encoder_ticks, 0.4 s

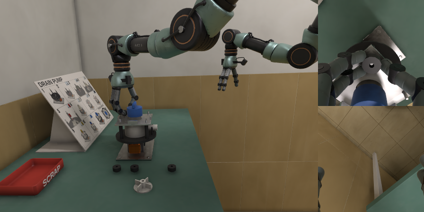R joints 16 8 95 9 -111 -89, 494 -285 175, 0 0 -100, 0 100 0, 126, tips 0 -75 146, 12 74 147, -12 74 147. L joints 41 2 51 1 -92 88, 621 261 141, -1 1 -100, -2 -100 -1, 18, tips 0 21 145, 12 -15 146, -12 -14 146. Torso joints 870. Base. Camera -32 699 349, 71 -66 -24, -69 -72 -3
2231,2144,3133,2147,781,1034,126,0,-75,146,12,74,147,-12,74,147,2516,2074,2624,2063,1002,3044,18,0,21,145,12,-15,146,-12,-14,146,870,0,0,2048

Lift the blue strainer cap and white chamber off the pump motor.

2231,2144,3133,2148,781,1034,126,0,-75,146,12,74,147,-12,74,147,2517,2075,2633,2065,992,3201,2,0,11,142,12,-6,143,-12,-6,143,870,0,0,2048
